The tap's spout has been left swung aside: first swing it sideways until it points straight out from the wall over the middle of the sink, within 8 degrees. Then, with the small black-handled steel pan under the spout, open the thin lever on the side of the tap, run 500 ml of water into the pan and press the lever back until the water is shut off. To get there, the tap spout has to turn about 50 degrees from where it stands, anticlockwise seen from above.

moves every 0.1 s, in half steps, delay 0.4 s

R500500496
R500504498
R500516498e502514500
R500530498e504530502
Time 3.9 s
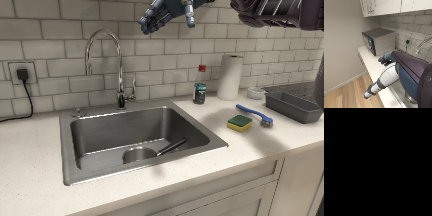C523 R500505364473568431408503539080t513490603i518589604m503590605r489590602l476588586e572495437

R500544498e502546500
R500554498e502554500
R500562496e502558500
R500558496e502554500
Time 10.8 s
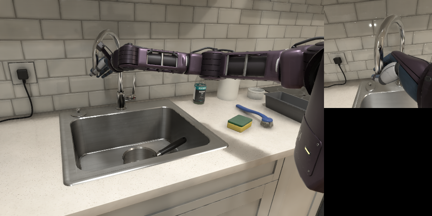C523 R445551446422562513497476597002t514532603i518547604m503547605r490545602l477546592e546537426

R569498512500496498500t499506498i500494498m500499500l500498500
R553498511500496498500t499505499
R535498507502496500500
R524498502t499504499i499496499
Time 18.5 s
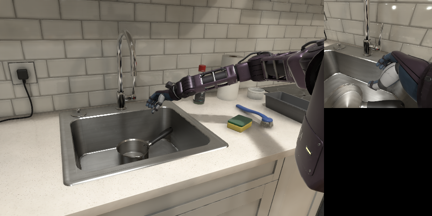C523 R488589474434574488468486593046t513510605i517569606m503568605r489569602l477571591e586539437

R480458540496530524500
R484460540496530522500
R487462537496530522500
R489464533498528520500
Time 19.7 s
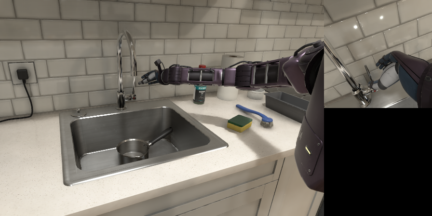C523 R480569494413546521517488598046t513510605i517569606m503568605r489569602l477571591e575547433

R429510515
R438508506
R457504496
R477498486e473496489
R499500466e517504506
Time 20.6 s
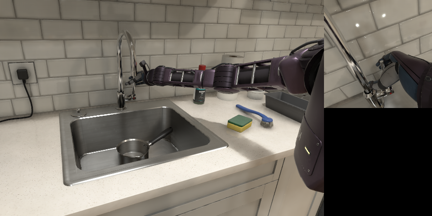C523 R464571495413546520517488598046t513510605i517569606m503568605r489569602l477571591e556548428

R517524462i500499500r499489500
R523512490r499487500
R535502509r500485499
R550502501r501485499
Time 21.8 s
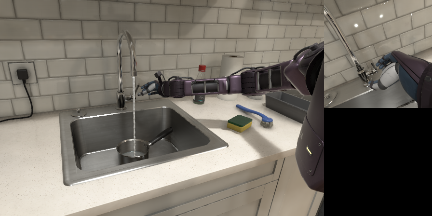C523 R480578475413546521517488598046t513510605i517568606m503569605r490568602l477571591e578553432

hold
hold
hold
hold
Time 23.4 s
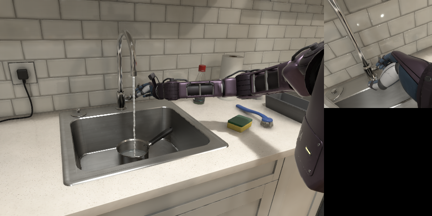C523 R475578473413546521517488598045t513510605i517568606m503569605r490569602l477571591e575554431

hold
hold
hold
hold
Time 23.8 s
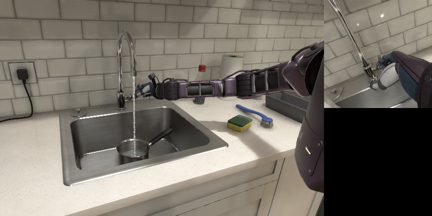C523 R475578473413546521517488598045t513510605i517568606m503569605r490569602l477571591e575554431

hold
hold
hold
hold
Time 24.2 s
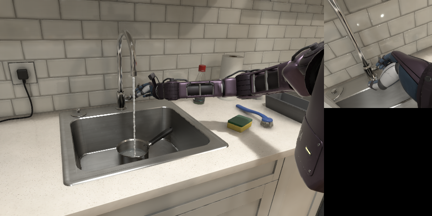C523 R475578473413546521517488598045t513510605i517568606m503569605r490569602l477571591e575554431

hold
hold
hold
hold
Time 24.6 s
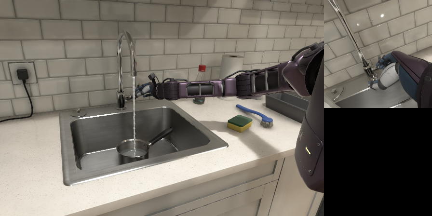C523 R475578473413546521517488598045t513510605i517568606m503569605r490569602l477571591e575554431

hold
hold
hold
hold
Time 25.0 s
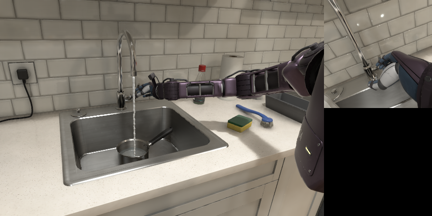C523 R475578473413546521517488598045t513510605i517568606m503569605r490569602l477571591e575554431

hold
hold
hold
hold
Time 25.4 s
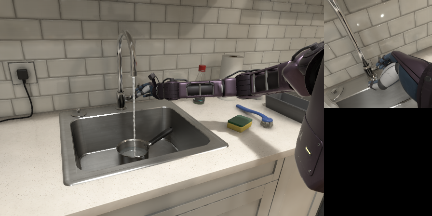C523 R475578473413546521517488598045t513510605i517568606m503569605r490569602l477571591e575554431

hold
hold
hold
hold
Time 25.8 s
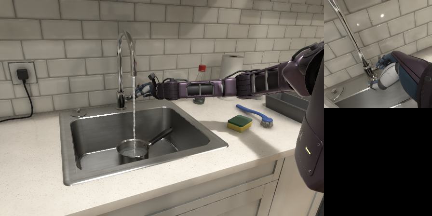C523 R475578473413546521517488598045t513510605i517568606m503569605r490569602l477571591e575554431

hold
hold
hold
hold
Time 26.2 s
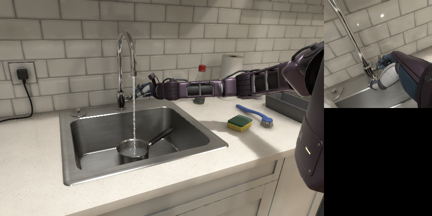C523 R475578473413546521517488598045t513510605i517568606m503569605r490569602l477571591e575554431

hold
R500500498
R500500500
hold
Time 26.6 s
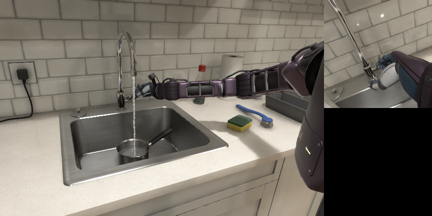C523 R475578473413546521517488598045t513510605i517568606m503569605r490569602l477571591e575554431

R500498500
R500498500
R496496504
R490482523
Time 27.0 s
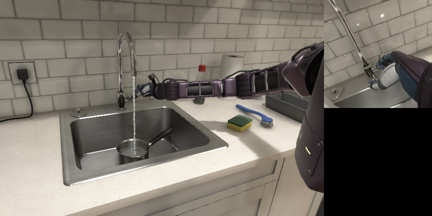C523 R475578473413546521517488598045t513510605i517568606m503569605r490569602l477571591e575554431

R480470542
R473466557i501502500
R472474561i501504500
R475486555i501505500
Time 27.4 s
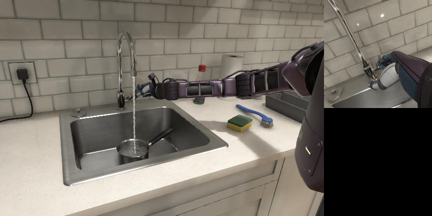C523 R474577475414546520517488598045t513510605i517567606m503569605r490569602l477571591e573554431

R482494542i501505500
R488500521i501505500m501503501
R495500507m501504501
Rm501506502
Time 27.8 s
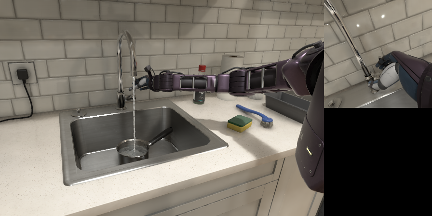C523 R470572485413546521517488598043t513510605i518566606m503567605r490569602l477571591e565551430

Ri500506500m501507502
Ri500507499m501508501
R496502502t500497500i500510499m501512501r500503500l500503500
R503502494t500485500i500524498m502522501r500515500l501510498
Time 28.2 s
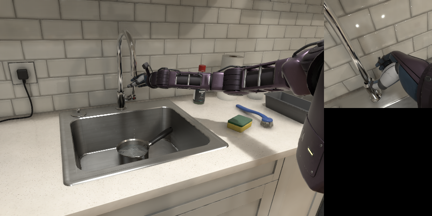C523 R468572489414546521517488598042t513510605i518566606m503564604r490569602l477571591e563551429

R516500480t500480499i500532495m503531498r500518500l500514495e531496511
R541490468t500483498i500529492m503533495e562490520
R573476461i500523491m502529493r500507500l500507496e591480528
R595462459m500514496r500504500e607466530
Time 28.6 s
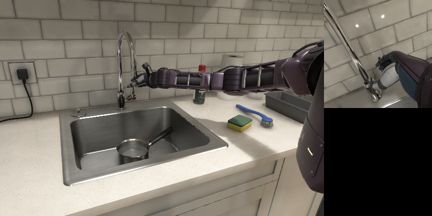C523 R468572489414546521518488598046t513509605i518569605m503567605r490571602l476573591e564551429

R596452455i500496502m498493502
R579454462i500489506m498486504l499504498
R554464473i500488506m498487504
R529480485
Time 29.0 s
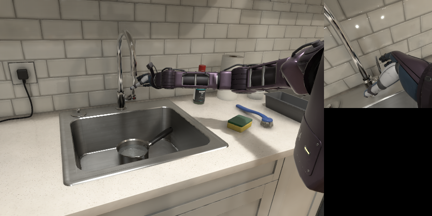C523 R480568482414545521518488598080t513490603i518602598m506605601r490588602l477584588e579547434

R511492493
hold
hold
hold
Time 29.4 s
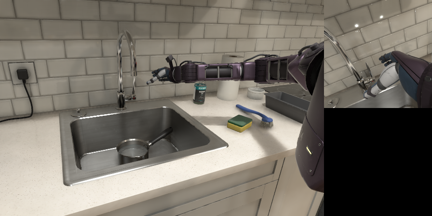C523 R492561477413545521517488598080t513489603i518591603m504591605r490590602l477587586e592540436

hold
hold
hold
hold
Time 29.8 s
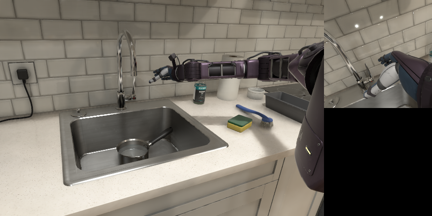C523 R493561476413546521517488598080t513489603i518589604m503590605r490590602l476588586e593539436

hold
hold
hold
hold
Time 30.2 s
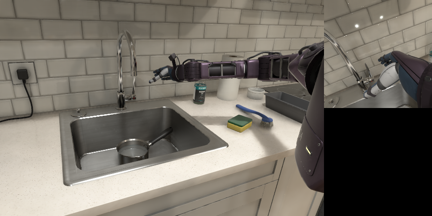C523 R493561476413546521517488598080t513489603i518589604m503590605r490590602l476588586e593539436

hold
hold
hold
hold
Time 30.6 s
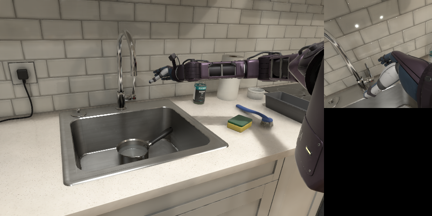C523 R493561476413546521517488598080t513489603i518589604m503590605r490590602l476588586e593539436

hold
hold
hold
hold
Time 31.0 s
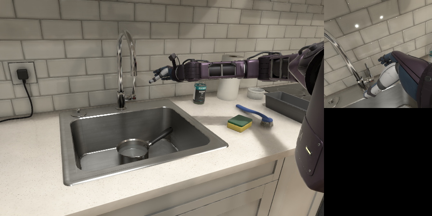C523 R493561476413546521517488598080t513489603i518589604m503590605r490590602l476588586e593539436

hold
hold
hold
hold
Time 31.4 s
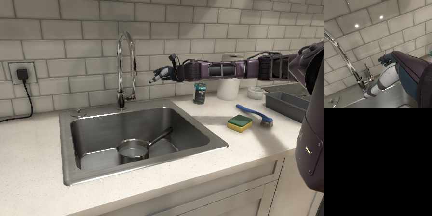C523 R493561476413546521517488598080t513489603i518589604m503590605r490590602l476588586e593539436

hold
hold
hold
hold
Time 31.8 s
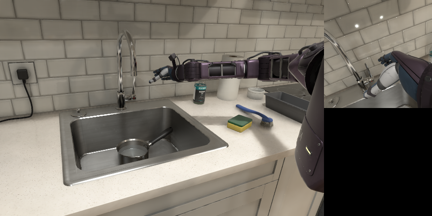C523 R493561476413546521517488598080t513489603i518589604m503590605r490590602l476588586e593539436

hold
hold
hold
hold
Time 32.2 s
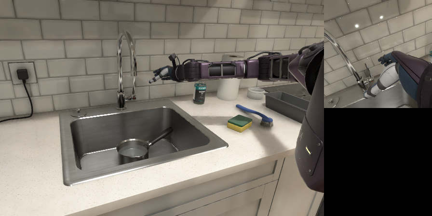C523 R493561476413546521517488598080t513489603i518589604m503590605r490590602l476588586e593539436

hold
hold
hold
hold
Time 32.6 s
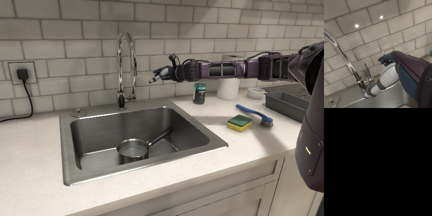C523 R493561476413546521517488598080t513489603i518589604m503590605r490590602l476588586e593539436

hold
hold
hold
hold
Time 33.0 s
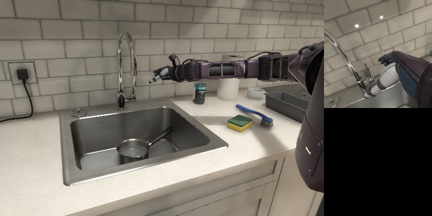C523 R493561476413546521517488598080t513489603i518589604m503590605r490590602l476588586e593539436

hold
hold
hold
